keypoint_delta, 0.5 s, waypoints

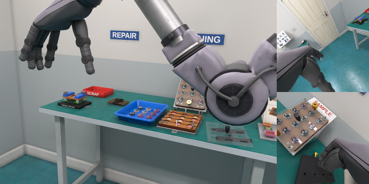R 465 333 1163, 2 99 12, 17 -12 98, 0, tips 15 39 125, 21 54 125, 5 51 126, -11 40 64, -27 38 58. L -145 73 475, 0 100 0, 91 0 -41, 96, tips 15 12 123, 26 -105 124, 5 -106 125, -16 -106 122, -40 -102 103. Base. Camera 421, 1 25 97, 100 -4 0

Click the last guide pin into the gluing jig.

R307501491499499506496498506t500502499i500498499m500499499r500500500l500500500 L500500500 B500500500
